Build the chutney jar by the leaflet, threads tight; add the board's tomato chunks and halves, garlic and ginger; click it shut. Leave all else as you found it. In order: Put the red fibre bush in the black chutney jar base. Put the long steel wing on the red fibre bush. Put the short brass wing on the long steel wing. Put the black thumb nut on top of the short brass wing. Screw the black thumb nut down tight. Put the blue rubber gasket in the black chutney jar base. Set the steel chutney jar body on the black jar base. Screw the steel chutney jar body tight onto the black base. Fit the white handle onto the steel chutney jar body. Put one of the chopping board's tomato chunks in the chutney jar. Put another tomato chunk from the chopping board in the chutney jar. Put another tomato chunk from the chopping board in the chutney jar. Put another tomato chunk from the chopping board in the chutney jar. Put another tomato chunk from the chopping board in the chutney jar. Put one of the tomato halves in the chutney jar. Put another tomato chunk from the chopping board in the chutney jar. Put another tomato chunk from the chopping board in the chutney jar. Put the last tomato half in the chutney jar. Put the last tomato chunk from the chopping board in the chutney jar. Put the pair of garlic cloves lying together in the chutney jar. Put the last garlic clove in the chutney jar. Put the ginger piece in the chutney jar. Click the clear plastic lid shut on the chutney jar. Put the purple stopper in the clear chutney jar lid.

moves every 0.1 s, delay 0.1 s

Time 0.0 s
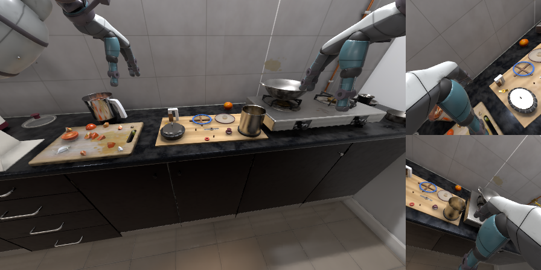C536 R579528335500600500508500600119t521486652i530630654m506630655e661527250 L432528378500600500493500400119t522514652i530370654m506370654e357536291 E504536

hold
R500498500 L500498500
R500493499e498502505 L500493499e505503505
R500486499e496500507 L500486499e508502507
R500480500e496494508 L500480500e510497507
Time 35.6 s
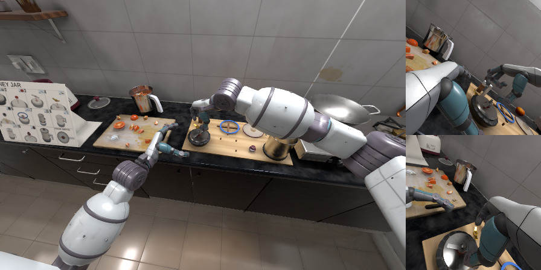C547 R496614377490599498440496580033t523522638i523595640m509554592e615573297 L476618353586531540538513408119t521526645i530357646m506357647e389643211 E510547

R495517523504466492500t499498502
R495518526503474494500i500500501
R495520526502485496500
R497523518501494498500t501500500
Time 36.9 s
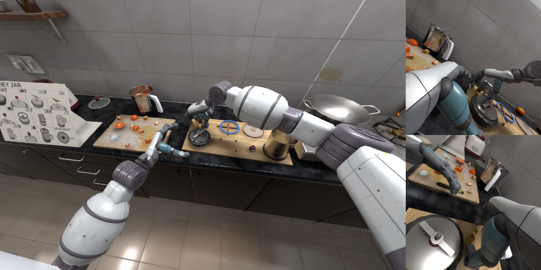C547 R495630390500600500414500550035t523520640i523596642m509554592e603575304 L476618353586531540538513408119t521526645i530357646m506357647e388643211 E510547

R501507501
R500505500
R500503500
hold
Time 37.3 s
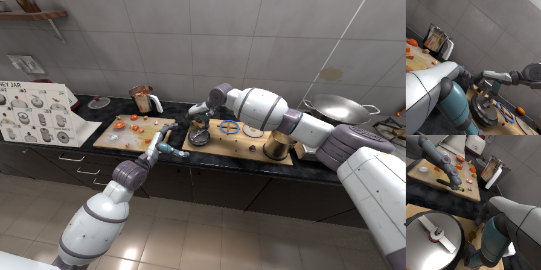C547 R495631390500600500414500550035t523520640i523596641m509554592e603575304 L476618353586531540538513408119t521526645i530357646m506357647e388643211 E510547

Ri500501500
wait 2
Rt501503494i501497495
Rt501505494i501495494
hold
Rt500501500i500500499
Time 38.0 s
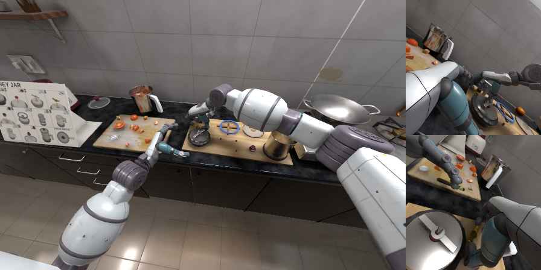C547 R495632390500600500414500550029t524524634i524592636m509554592e603576303 L476618353586531540538513408119t521526645i530357646m506357647e388643211 E510547

Rt500500502i500499501
Rt500501502i500498501m500500496
Rt500502500i500497499
hold
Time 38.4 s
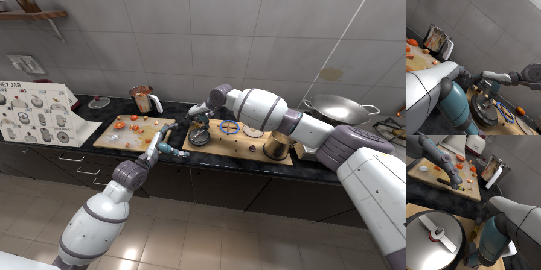C547 R495632390500600500414500550029t524524636i524592636m509555589e603576304 L476618353586531540538513408119t521526645i530357646m506357647e388643211 E510547

Rm500500496
Rm500500496
Rt500502499m500500496
R500498500m500500497
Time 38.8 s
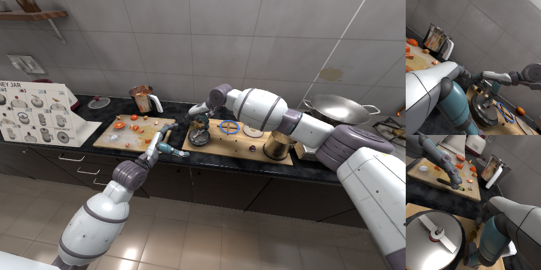C547 R495632390500600500414500550029t524524635i524592636m509555585e603576304 L476618353586531540538513408119t521526645i530357646m506357647e388643211 E510547

R500494500
R500490500
R500489500t501502498i501498499
R501488495i500498499
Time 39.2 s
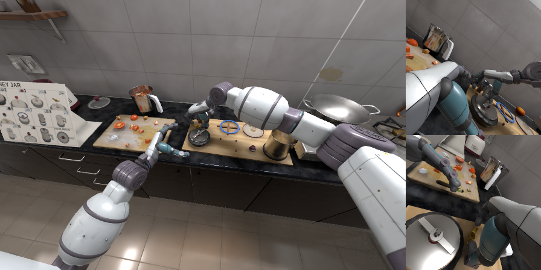C547 R495628390500600500414500550026t524526634i525590635m509555583e603574304 L476618353586531540538513408119t521526645i530357646m506357647e388643211 E510547

R502486488
R502477480t500501500m499500510
R502468474t499504500i500496501e518484495
R502476482m500500508
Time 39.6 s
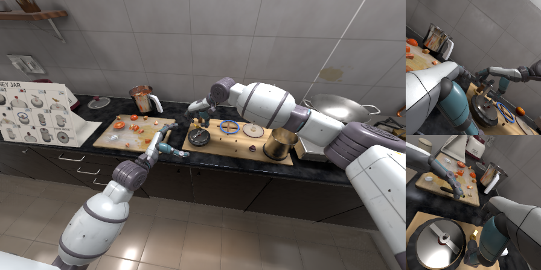C547 R496619382500600501414500550023t524528633i525588635m508554591e609570302 L476618353587531540538513408119t521526645i530357646m506357647e388643211 E510547

R501491493t500504500i501496501
Rt500503500i500495500
Ri500495500
Rt500502500i500495500
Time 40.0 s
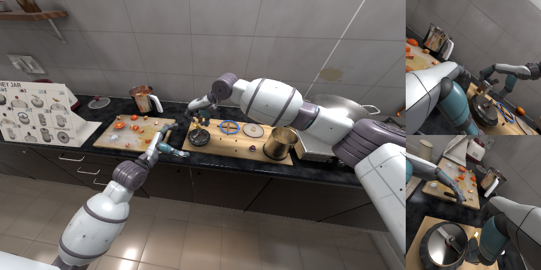C547 R496617381500600500414500550015t524533633i526582636m509554593e610569302 L476618353586531540538513408119t521526645i530357646m506357647e388643211 E510547

Rt500502500i501495500
Rt500503500i501495500
Rt500503500i501495500
Rt500504500i500495500
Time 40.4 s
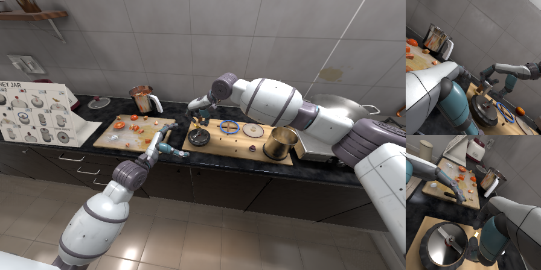C547 R496617381500600500414500550008t524536633i527575636m509554593e610569302 L476618353586531540538513408119t521526645i530357646m506357647e388643211 E510547

Rt500504500i500495500
Ri500495500
Rt500504500i501495500
Rt500504500i501495500
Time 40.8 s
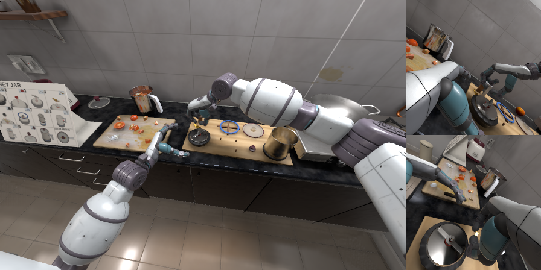C547 R496617381500600500414500550002t524539633i527570636m509554593e610569302 L476618353586531540538513408119t521526645i530357646m506357647e388643211 E510547

Rt500505500i501495500
Rt500505500
R500501502500495500500t500500499i499507500
R499504506500481500500t500495500i498512500
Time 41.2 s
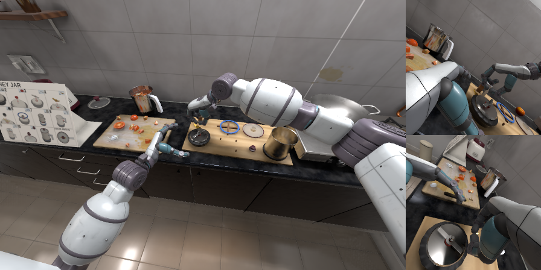C547 R496617381500600500411500545000t524544633i528569636m509554593e610569302 L476618353586531540538513408119t521526645i530357646m506357647e388643211 E510547

R498506510500469500500t500491500i498515500
R497507513500463500500t500489501i498513500
R496509513499464500500t500490502i499509500
R496513514499469500500t500494500i499505499
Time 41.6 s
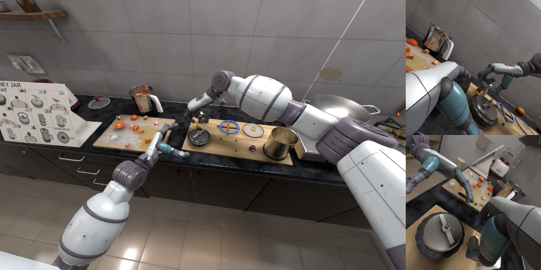C547 R495620386500600500400500496017t524532635i525585636m509554593e598572308 L476618353586531540538513408119t521526645i530357646m506357647e389643211 E510547

R496517513500476500500
R498521509500487499500
R499521504e489504502
R500514501e498502500
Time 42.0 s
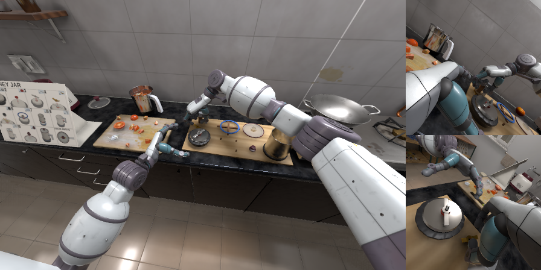C547 R494629390500600500402500479019t524531633i525586635m509554593e587574311 L476618353586531540538513408119t521526645i530357646m506357647e389643211 E510547

R500505501
R500502500
hold
hold
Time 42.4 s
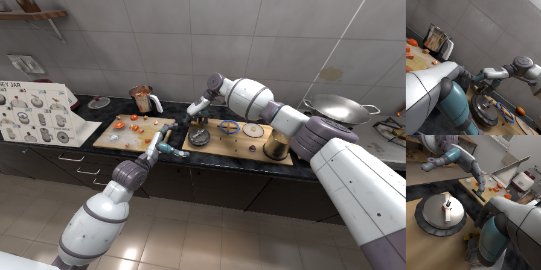C547 R494629390500600500402500479019t524531633i525586635m509554593e587574311 L476618353586531540538513408119t521526645i530357646m506357647e388643211 E510547

hold
R501504501
R502508502
R502510501
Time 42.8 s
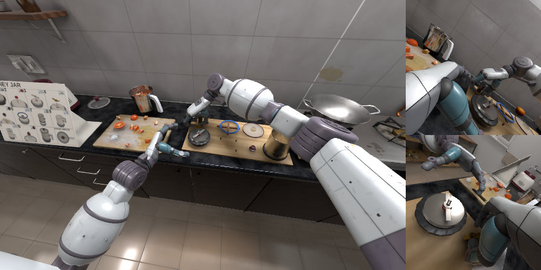C547 R494632390500600500402500480019t524531633i525586635m509554593e586575311 L476618353586531540538513408119t521526645i530357646m506357647e388643211 E510547

R501508501
R500505500
hold
R500501500
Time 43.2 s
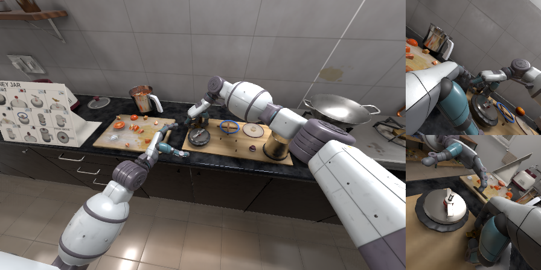C547 R494633390500600500402500479019t524531633i525585635m509554593e586576311 L476618353586531540538513408119t521526645i530357646m506357647e388643211 E510547

Ri500501501
R500501500
hold
Rt500502500i500499501
Rt500505500i500496501
hold
Ri501495500
Rt500502500i501495500
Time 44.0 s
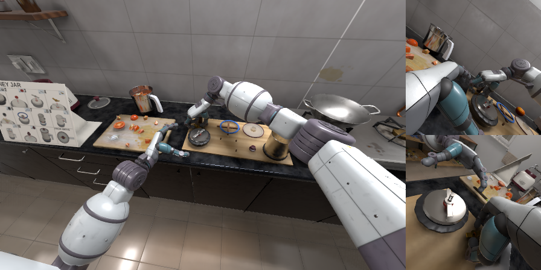C547 R494633390500600500402500479013t524535634i526582635m509554593e586576311 L476618353586531540538513408119t521526645i530357646m506357647e389643211 E510547

Ri501495500
Rt500502500i500495500
Rt500502500i500495500
Rt500503500i500495500
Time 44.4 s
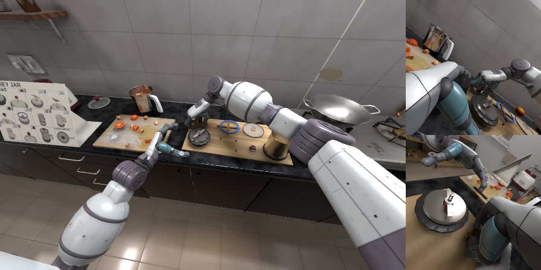C547 R494633390500600500402500480008t524537634i526577635m509554593e586576311 L476618353586531540538513408119t521526645i530357646m506357647e388643211 E510547

Ri501495500
Rt500504499i501495500
Rt500500499i500499500
Rt500501499i500498499m500500498
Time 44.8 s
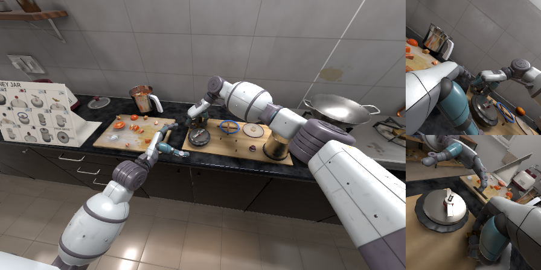C547 R494633390500600500402500480004t524539634i527574636m509554593e586576311 L476618353586531540538513408119t521526645i530357646m506357647e388643211 E510547

Rt500501499m500499496
Rt500503499i500497499
Rm500500496
Rm500500496
